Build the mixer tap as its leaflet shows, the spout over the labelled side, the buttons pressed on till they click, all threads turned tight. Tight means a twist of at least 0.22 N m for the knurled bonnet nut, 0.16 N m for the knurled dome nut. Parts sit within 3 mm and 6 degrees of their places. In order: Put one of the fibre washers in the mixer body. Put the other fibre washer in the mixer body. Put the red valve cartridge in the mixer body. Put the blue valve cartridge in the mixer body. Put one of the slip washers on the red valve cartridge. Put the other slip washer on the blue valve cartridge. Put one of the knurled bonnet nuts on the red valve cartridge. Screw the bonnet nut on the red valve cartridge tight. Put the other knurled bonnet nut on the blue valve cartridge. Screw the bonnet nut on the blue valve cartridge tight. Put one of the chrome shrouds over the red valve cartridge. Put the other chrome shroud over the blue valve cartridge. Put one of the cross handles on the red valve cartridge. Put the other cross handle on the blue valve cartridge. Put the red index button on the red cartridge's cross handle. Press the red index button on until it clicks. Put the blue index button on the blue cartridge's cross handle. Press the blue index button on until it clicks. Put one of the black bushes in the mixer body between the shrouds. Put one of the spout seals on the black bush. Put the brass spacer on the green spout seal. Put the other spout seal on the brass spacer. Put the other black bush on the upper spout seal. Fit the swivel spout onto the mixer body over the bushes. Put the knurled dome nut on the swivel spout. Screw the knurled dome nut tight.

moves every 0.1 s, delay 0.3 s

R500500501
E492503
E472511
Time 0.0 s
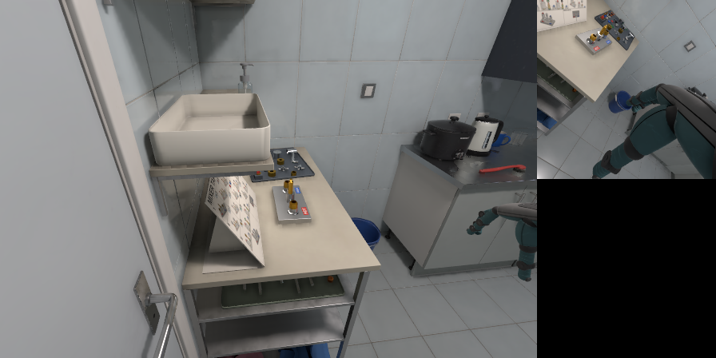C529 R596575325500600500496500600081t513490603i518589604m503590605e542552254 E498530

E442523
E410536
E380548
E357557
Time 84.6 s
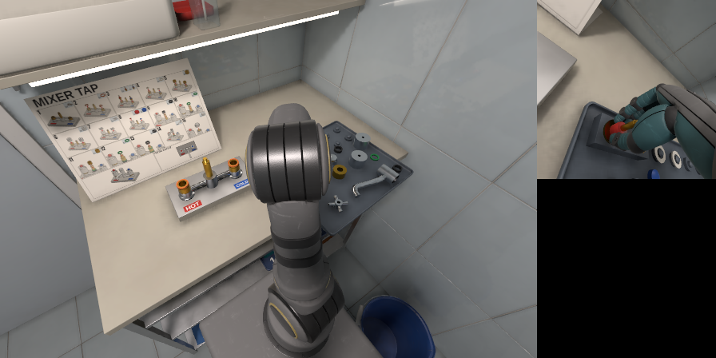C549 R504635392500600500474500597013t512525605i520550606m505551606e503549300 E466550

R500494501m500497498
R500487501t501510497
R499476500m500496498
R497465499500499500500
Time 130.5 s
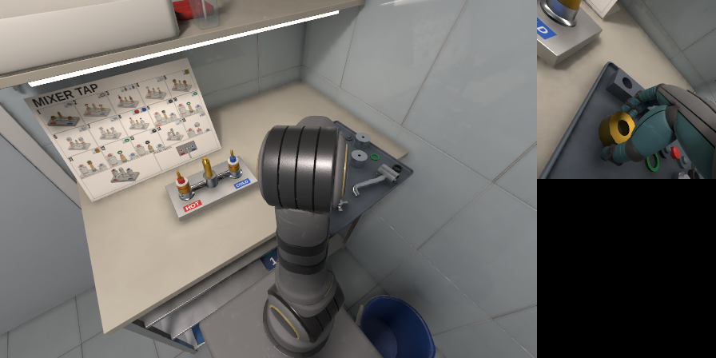C549 R517641378500600501462499592052t513507605i520572606m506572605e507547297 E466550

hold
Ri500497500m500495500
Rt500503500i500496500m500495500
Rt500503500i500496500m500495500
Rt500503500i500495500m500494500
Rt500504500i500495500m500494500
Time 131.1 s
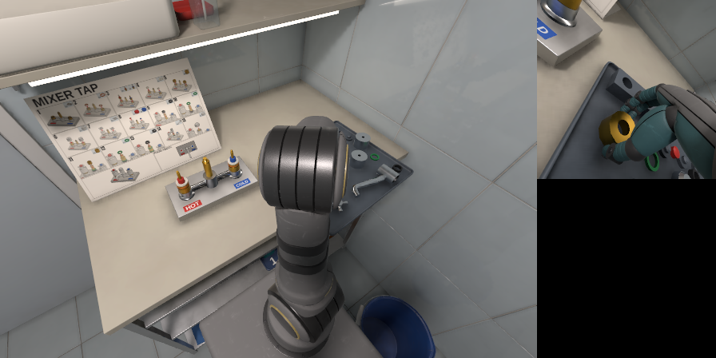C549 R517641378500600501462499593046t513509605i520569606m506567606e507547297 E466550

Rt500499500i500494500m500499500
Ri500493499
Rt500500499i500498499m500498499
Rt500507499i500497499m500495499
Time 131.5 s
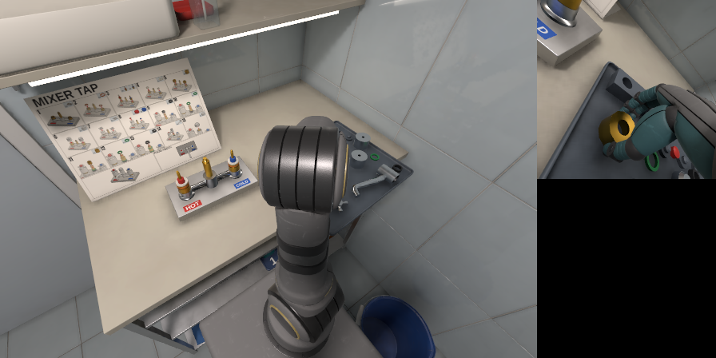C549 R517641378500600501462499593039t513511605i520563606m506562606e507547297 E466550

Rt501513498i500497499m500494498
R500496500500499501500t501511499m500496499
R499490500500498501500t501511499i499496500m500495499
R497480500500496500500i499495499
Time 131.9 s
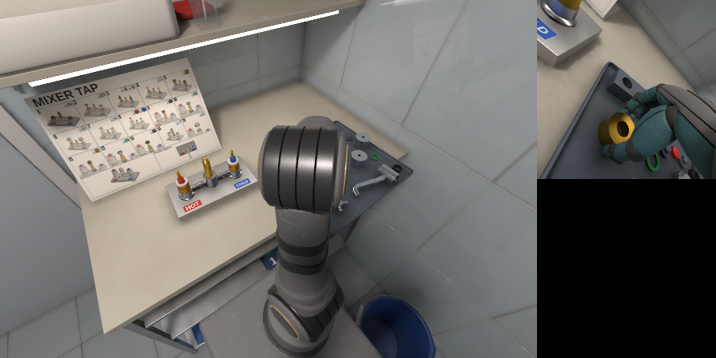C549 R517641378500600501462499593038t513510604i520561605m506560605e507547297 E466550

R494470499500493500500
R489461498500488500500t500511499m499494498
R483454496499483500500t500513499i499494499m499493498
R478454494499479500500t501514498i499493499
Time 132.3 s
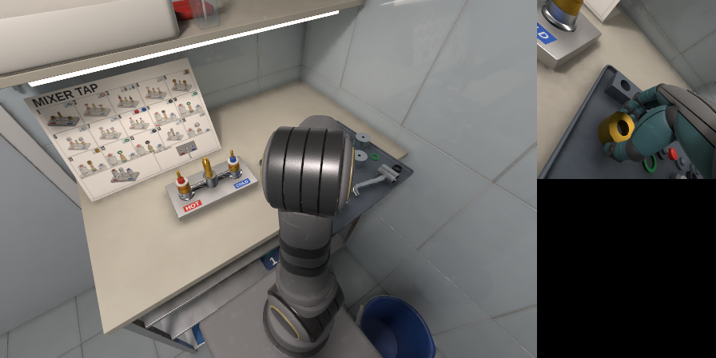C549 R517637378500600501459499591037t513512604i520561605m506561606e510546293 E466550

R473457493499477500500
R470463492500476500500
R468468491500475500500
R467472491500475500500
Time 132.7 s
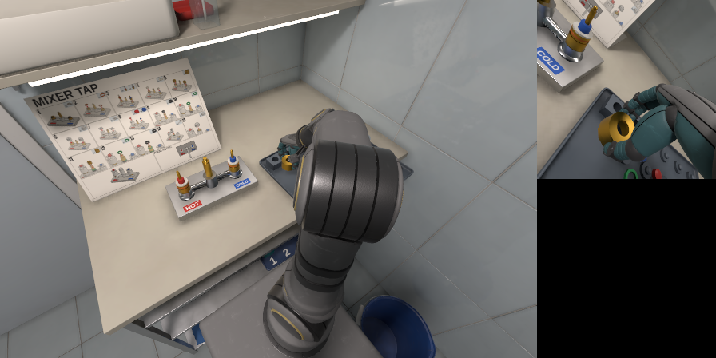C549 R511623377499600500443500582036t513512605i520561605m505560605e518545286 E466550

R466475491500475500500
R465479491500475500500
R465481491499475500500
R465483491499475500500
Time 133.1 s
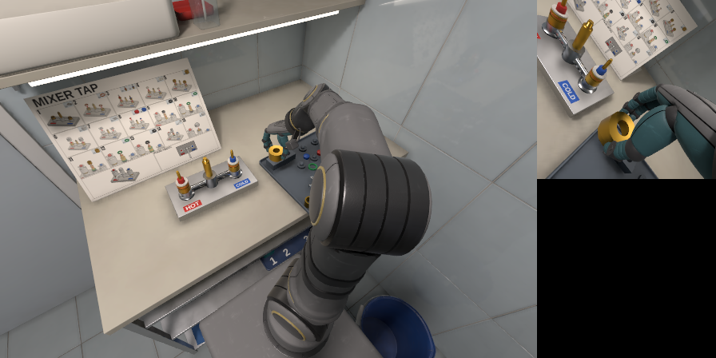C549 R501612374500600500422500563036t513512605i520561605m505560605e519545285 E466550

R464485491499475500500
R464487491500475500500
R464488491500475501500t499514498
R464489491500476501500
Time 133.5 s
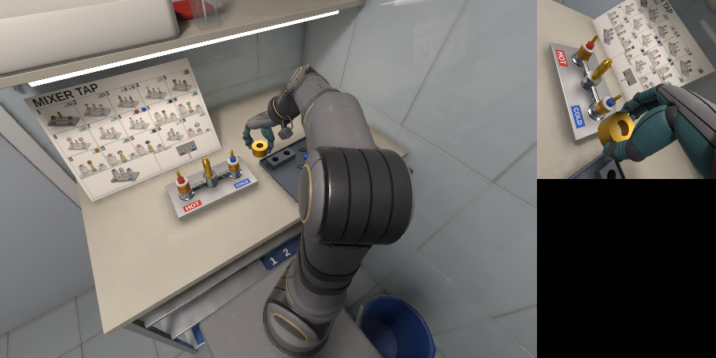C549 R489606371500600500408500538036t513512605i520561605m505560605e515545288 E466550

R464491490500476501500
R465492490500476500500
R465493491500475500500e472506513
R465495491499475500500
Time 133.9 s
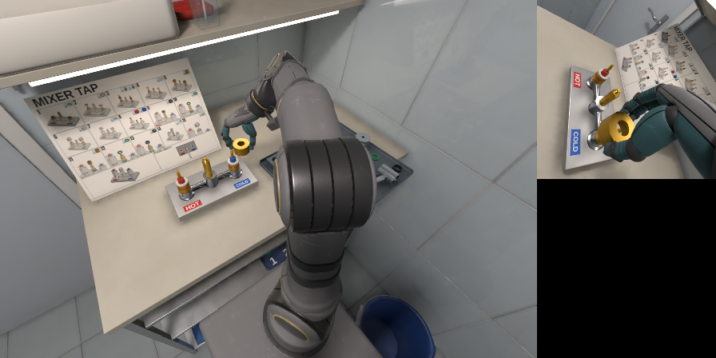C549 R477602368500600500401500511036t512512605i520561605m505560606e508546291 E466550

R465496491499475500500
R465497491500475500500
R465498491500475500500
R466500491500475500500
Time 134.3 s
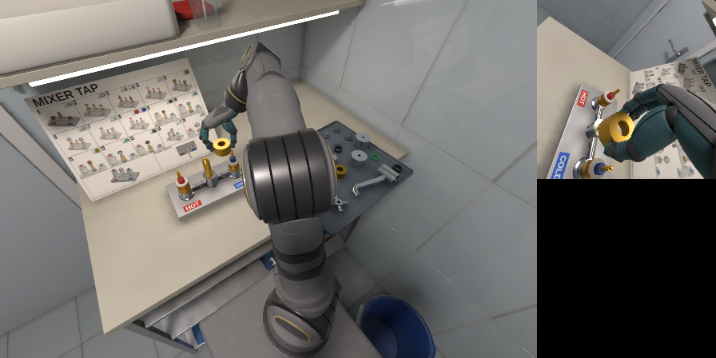C549 R465600365500600500402500482036t512512605i520561605m505560606e499548296 E466550

R467502491500475500500
R467504491499476501500
R468505491499476501500t501513498m500492497
R471508492499477500500
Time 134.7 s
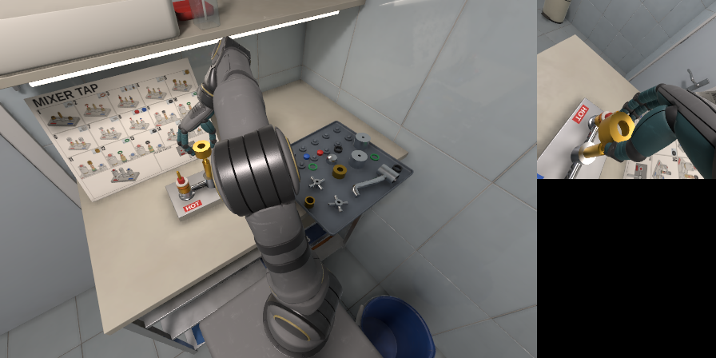C549 R454600361501600500411501455036t512512605i520561605m505560606e492552301 E466550

R474510493500478500500
R479512495500480500500
R485514496500484501500
R491515498500488501500
